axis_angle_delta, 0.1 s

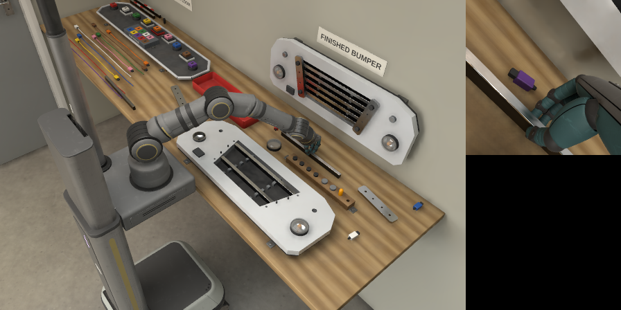R 634 -210 21, 0 1 -100, 100 2 0, 7, tips 13 27 104, 20 48 105, 5 47 105. Base. Camera -327 -948 1162, 44 56 -70, 78 -62 0

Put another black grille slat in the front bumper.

position: -0.1 0.0 2.7; gripper: 0.0; thumb: 0.1 1.3 -0.4; index: -0.1 -0.6 -0.2; middle: -0.1 -0.7 -0.3
base: 0.0 0.0 0.0
